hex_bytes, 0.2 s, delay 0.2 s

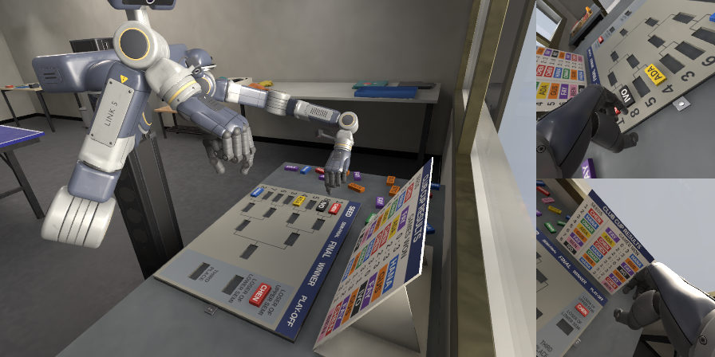R -82 211 484, 0 100 0, 97 0 -25, 17, tips 15 24 124, 15 69 125, 7 43 74, -10 40 66, -22 39 60. L 192 508 921, 0 100 0, 52 0 85, 23, tips 15 -20 124, 15 -72 126, 6 -44 74, -10 -41 66, -21 -39 60. Base. Camera 546, -3 44 90, 100 7 0

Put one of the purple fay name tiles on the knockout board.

8057FE7FE800800800D1E80080080080080080080080080080080080080080080092DA1C7FE7FC805854CA28008008008027E47FF800800800800800800800800800800800800
